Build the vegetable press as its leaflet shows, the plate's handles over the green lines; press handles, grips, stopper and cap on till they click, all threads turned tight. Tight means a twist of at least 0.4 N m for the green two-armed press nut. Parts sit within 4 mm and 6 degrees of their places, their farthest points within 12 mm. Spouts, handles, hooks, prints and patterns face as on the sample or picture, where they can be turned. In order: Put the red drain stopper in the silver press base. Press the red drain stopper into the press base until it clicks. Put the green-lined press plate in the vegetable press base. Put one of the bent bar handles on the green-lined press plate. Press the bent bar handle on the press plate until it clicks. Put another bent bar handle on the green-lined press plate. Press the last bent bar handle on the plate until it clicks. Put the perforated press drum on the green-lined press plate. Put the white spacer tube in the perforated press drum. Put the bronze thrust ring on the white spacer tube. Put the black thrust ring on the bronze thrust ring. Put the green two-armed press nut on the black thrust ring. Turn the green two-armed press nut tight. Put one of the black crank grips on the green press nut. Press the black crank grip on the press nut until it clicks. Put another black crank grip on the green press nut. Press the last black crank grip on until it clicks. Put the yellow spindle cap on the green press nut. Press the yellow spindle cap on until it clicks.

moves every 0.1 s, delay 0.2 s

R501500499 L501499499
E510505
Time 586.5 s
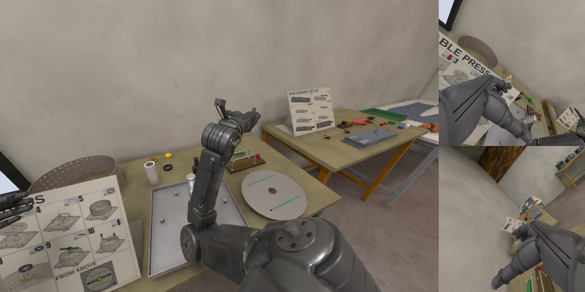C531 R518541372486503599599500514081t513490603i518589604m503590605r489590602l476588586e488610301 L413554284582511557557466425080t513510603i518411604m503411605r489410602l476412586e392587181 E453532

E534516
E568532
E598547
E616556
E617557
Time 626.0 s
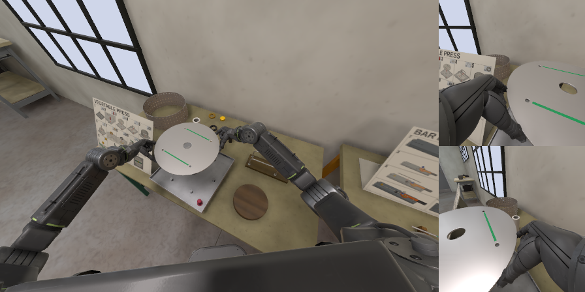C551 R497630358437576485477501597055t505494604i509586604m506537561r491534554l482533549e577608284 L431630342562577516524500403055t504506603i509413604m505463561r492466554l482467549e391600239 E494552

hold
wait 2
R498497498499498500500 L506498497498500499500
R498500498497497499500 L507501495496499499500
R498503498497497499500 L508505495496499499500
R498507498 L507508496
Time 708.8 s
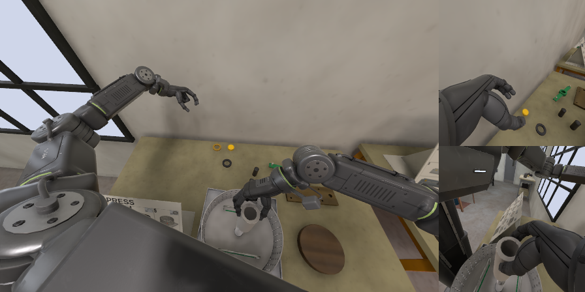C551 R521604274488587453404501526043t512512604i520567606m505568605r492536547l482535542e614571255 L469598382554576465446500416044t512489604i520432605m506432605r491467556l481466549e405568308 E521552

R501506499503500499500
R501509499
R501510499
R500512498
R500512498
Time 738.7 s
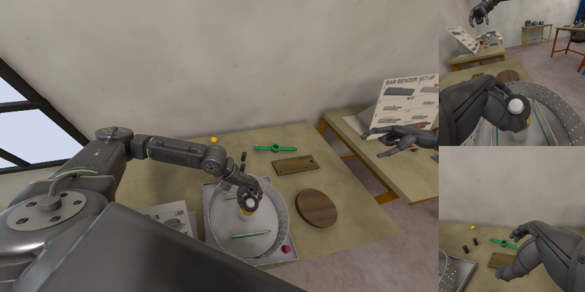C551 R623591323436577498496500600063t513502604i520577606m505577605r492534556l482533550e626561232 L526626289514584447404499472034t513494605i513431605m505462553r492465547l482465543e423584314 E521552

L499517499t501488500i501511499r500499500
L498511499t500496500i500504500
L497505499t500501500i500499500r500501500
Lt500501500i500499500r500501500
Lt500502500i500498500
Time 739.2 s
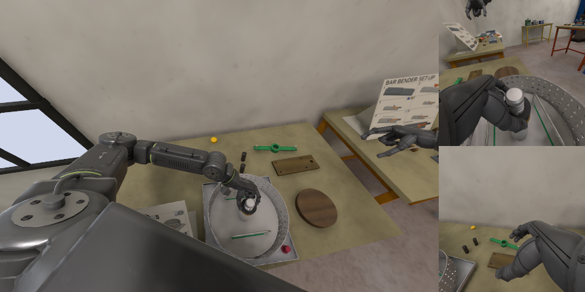C551 R623591323436577498496500600063t513502604i520577606m505577605r492534556l482533550e626561232 L527634288514584447404498472034t513494605i513431605m505462553r492465547l482465543e424587313 E521552

Lt500502500i500498500
Lt500505500i500493500m500500501r500500501l500501501
L498499499t500505500i500492500m500501504l500500502
Lm500500505r500500504l500501503
Lm500500505r500501504l501502505
Lm500500505
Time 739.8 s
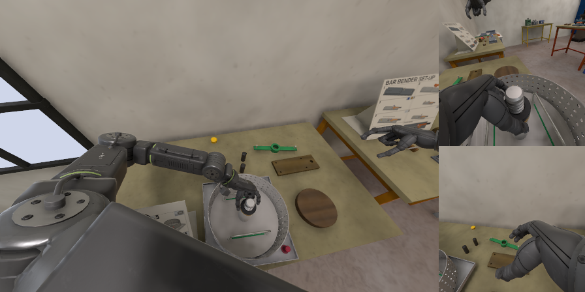C551 R623591323436577498496500600063t513502604i520577606m505577605r492534556l482533550e626561232 L526634288514584447404498472044t513500605i513423605m505463554r492465548l482465544e423587312 E521552

L499495499m500501504l500500502
L499486499r500500502l500500502
L499472500
L499458500r500500502
L499448499r500500502e500476512
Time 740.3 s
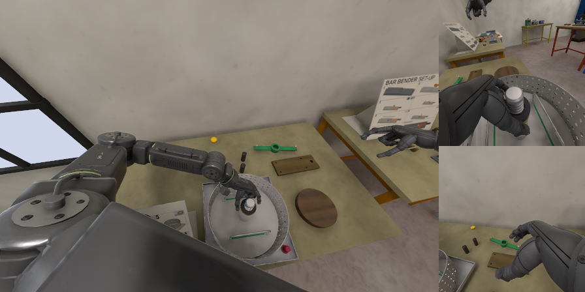C551 R623591323436577498496500600063t513502604i520577606m505577605r492534556l482533550e626561232 L526633288514584447404498472047t513502605i513421605m505463562r492466553l482467549e423587313 E521552

L499441499
L498443499
L498450498
L498464498
L499479498
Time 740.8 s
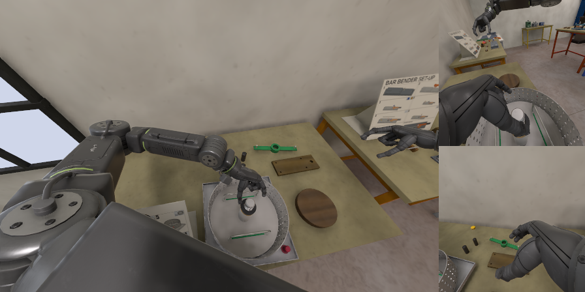C551 R623591323436577498496500600063t513502604i520577606m505577605r492534556l482533550e626561232 L526613289514584448404499471047t513502605i513420605m505464562r492466555l482467550e423578317 E521552

hold
hold
hold
hold
B501498501
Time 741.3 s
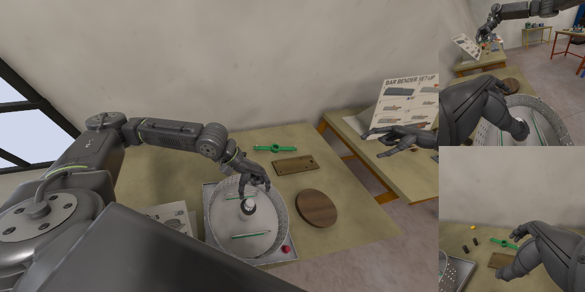C551 R623591323436577498496500600063t513502604i520577606m505577605r492534556l482533550e626561232 L526603288514584447404498472047t513502605i513420605m505464562r492466555l482467550e423574319 E521552

B505491503
B511481506
B517471509
B522462511
B526455513
B530450516
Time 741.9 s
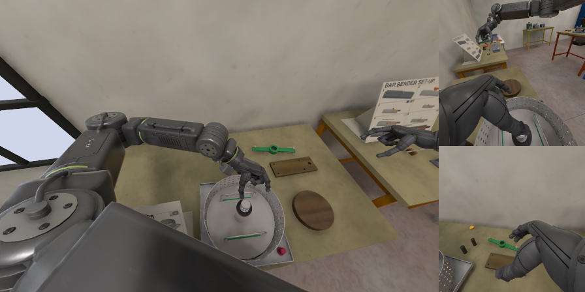C551 R624591324437577498496500600063t513502604i520577606m505577605r492534556l482533550e628561233 L527603289515584447404499472047t513502605i513420605m505464562r492466555l482467550e426574319 E521552

B532446517
B533444518
B533443518
B533445517
B531448516
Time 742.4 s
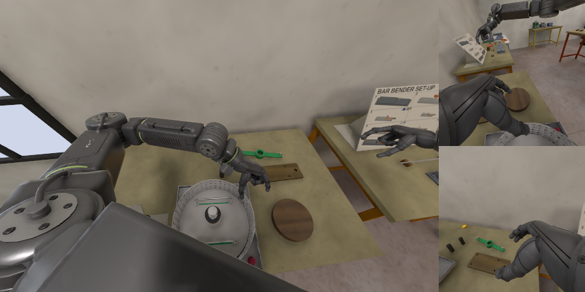C551 R623591324436577498496500600063t513502604i520577606m505577605r492534556l482533550e626561232 L526604288514584447404498472047t513502605i513420605m505464562r492466555l482467550e424574319 E521552

B528453515
B524459513
B519467510
L496499499 B514476507
B508486505
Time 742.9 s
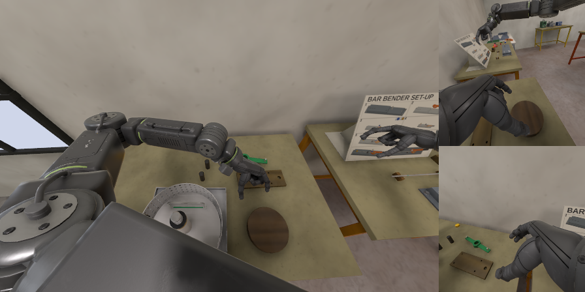C551 R623592323436577498496500600063t513502604i520577606m505577605r492534556l482533550e625561232 L525604288514584447404498472047t513502605i513420605m505464562r492466555l482467550e422574318 E521552

hold
hold
hold
hold
hold
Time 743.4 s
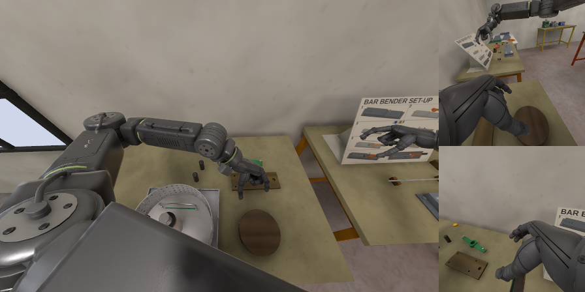C551 R623591323436577498496500600063t513502604i520577606m505577605r492534556l482533550e625561232 L525603288514584447404498472047t513502605i513420605m505464562r492466555l482467550e422574318 E521552

hold
hold
hold
hold
hold
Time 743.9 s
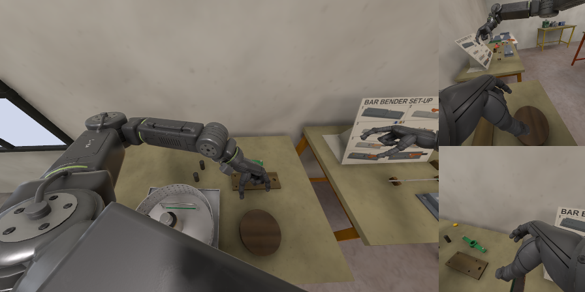C551 R623591323436577498496500600063t513502604i520577606m505577605r492534556l482533550e625561232 L526604288514584447404498472047t513502605i513420605m505464562r492466555l482467550e423574318 E521552

hold
hold
hold
Lt500501500i501498500m500500506
Lt500504500i504494500m499497522
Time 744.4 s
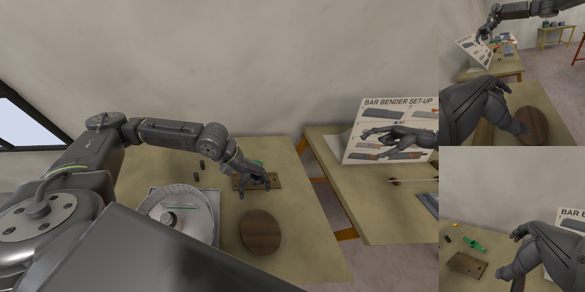C551 R623591323436577498496500600063t513502604i520577606m505577605r492534556l482533550e626561232 L526604288514584447404498472047t513502605i513420605m505464562r492466555l482467550e423574319 E521552

Lt500507499i506492499m499470539
Lt500507499i506493499m501450536
Lt500505499m501453519
Lm500474503
Lm500489499
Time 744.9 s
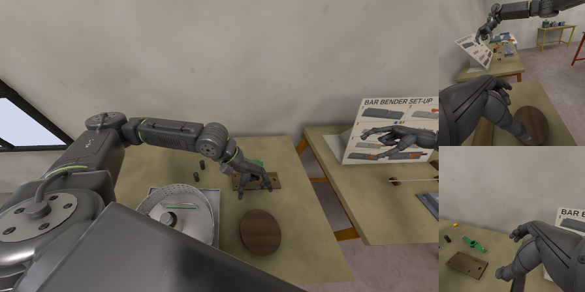C551 R623591323436577498496500600063t513502604i520577606m505577605r492534556l482533550e626561232 L526604288514584447404498472062t513507604i517414605m505450595r492466555l482467550e423574319 E521552

hold
L499502502500499500500t500497501i500507501m500505500
L499510513501495500500t500496501i500508501m500505500
L499519525501490501500t500496501i500507501m500505500
L498529538502485501500t500494500i500504500m500505500
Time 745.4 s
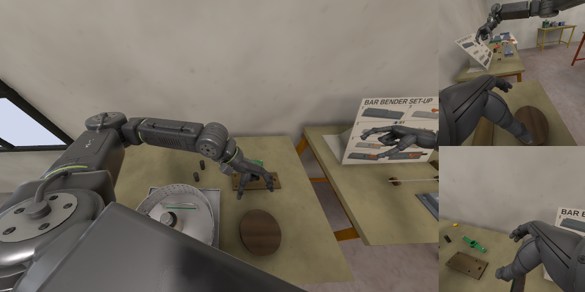C551 R623591323436577498496500600063t513502604i520577606m505577605r492534556l482533550e626561232 L526604289514584447404498471080t513510603i520413605m505412605r492466555l482467550e423574319 E521552

L498536547502481501500t500496500i500501500m500501500
L498540552503479502500t500494501i500503500m500503500r500500499
L498542554503478502500t500498500i501500500r500499500
L499542554503478502500t500495500i500502500m500504500
L499542554503478502500t500501500i500499500m500501500r500500501
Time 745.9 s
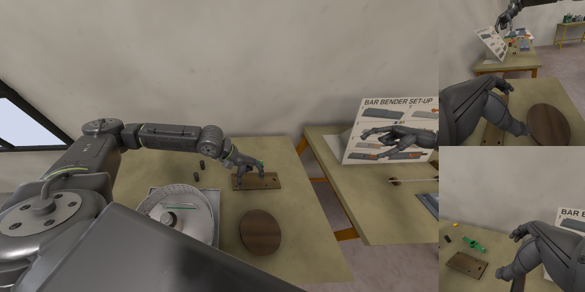C551 R623591323436577498496500600063t513502604i520577606m505577605r492534556l482533550e626561232 L526613302522585452411498455070t513503604i520420605m505418605r492466555l482467550e420577315 E521552

L499542554503478502500t500501500
L499542554503478502500
L499542554503478501500e514518497
L500542554503478501500
L500542554504478502500
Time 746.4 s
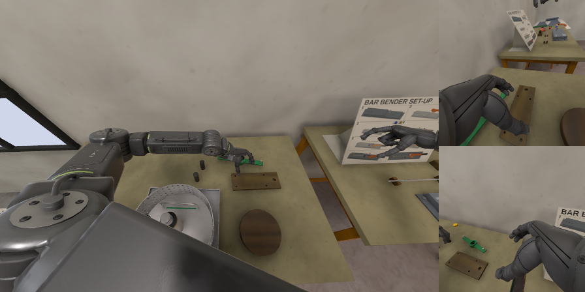C551 R623591323436577498496500600063t513502604i520577606m505577605r492534556l482533550e626561232 L526633327533587464430497428067t513501605i520420605m505421605r492466556l482467550e421584313 E521552

L500541554504478502500
L500541552504477502500
L500540549503477502500
L500538542503481501500
L500535534502485501500
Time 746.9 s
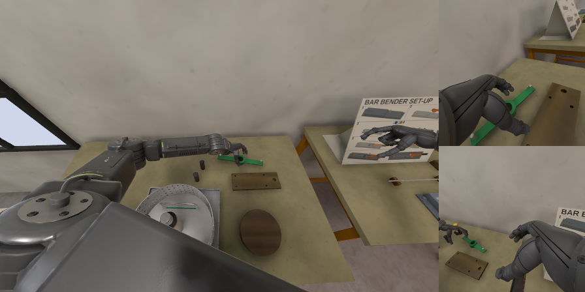C551 R623591323436577498496500600063t513502604i520577606m505577605r492534556l482533550e626561232 L527650350540589478455498411067t513501605i520420605m505421605r492466556l482467550e430593311 E521552

L499534522
L499530512
L499520505501498500500
hold
hold
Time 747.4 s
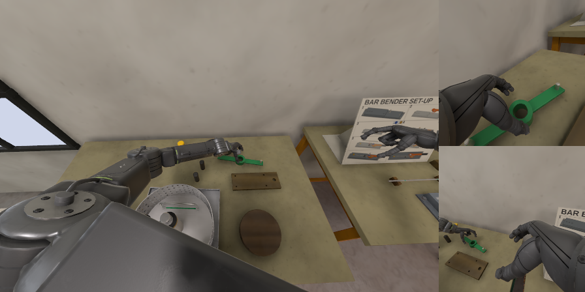C551 R623591323436577498496500600063t513502604i520577606m505577605r492534556l482533550e626561232 L526665363542590488473499404067t513501605i520420605m505421605r492466556l482467550e441600309 E521552

L499500500
hold
hold
L500505499
L502513499i500501500m500501500
L503519498t500496500i500504500m500505500
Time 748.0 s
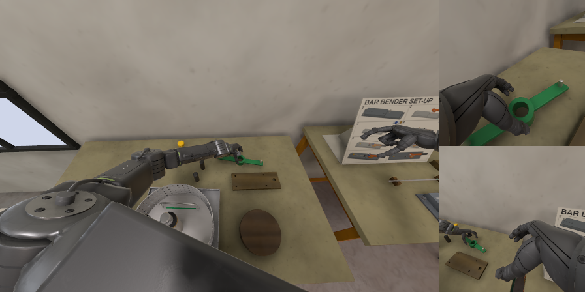C551 R623591323436577498496500600063t513502604i520577606m505577605r492534556l482533550e626561232 L526668364542590488474500403067t513501605i520420605m505421605r492466556l482467550e442601308 E521552

L504520498i500504500
L503516498i500504500m500505500
Lt500497500i500505500m500505500
Lt500497500m500505500
Lt500497500i500505500m500505500
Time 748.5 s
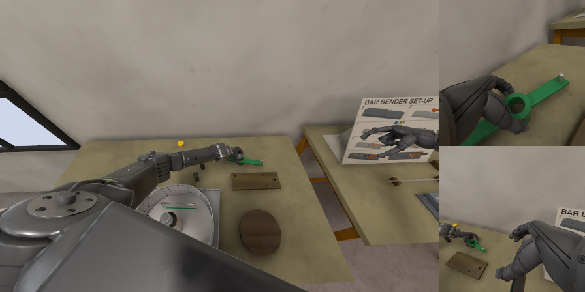C551 R623591323436577498496500600063t513502604i520577606m505577605r492534556l482533550e626561232 L528674364542590488474500404059t513497605i520424605m505426605r492466556l482467550e447603307 E521552

Lt500497500i500505500m500505500
Lt500502500i500505500m501500500
Li500505500
Lt500490500m500505499r500500499
Lt501474497i499511499m499512498r500500497l500500498
Lt502462491i498518496m499518495
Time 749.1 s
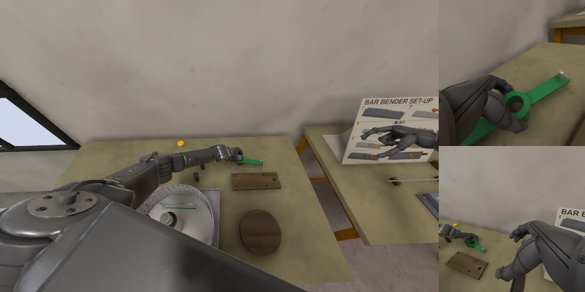C551 R623591323436577498496500600063t513502604i520577606m505577605r492534556l482533550e626561232 L528675364542590489474500403053t513496605i520431605m505430605r492466556l482467550e448604307 E521552

Lt503463491i498519496m500518495l501500498
Lt503462490i498521496m500520495r500500498l501500498
L499496500r500500498e501496503
L499489500r500500498l500500498e496494505
L499478499m500519494r500500498l500500498e490491506
L499460499e482487509
